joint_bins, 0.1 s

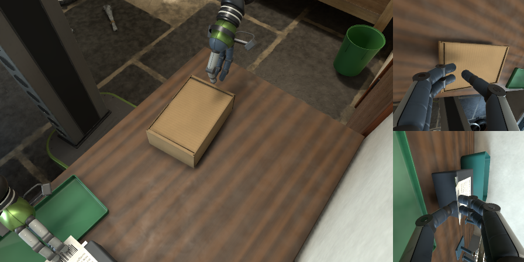R joints 40 -5 82 14 -59 -38, 501 -451 88, 88 -10 -47, 47 -6 88, 0, tips 0 -7 144, 12 7 146, -12 7 147. L joints 3 14 74 58 -89 84, 565 109 151, 7 -31 -95, -1 -95 31, 10, tips 0 14 145, 12 -13 147, -12 -12 146. Torso joints 783. Base. Camera 799 -376 745, -27 44 -86, 85 53 1

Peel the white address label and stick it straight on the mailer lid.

130 124 137 128 123 128 0 128 128 128 128 128 128 128 128 128 128 128 128 128 128 128 21 128 128 128 128 128 128 128 128 128 128 128 128 128
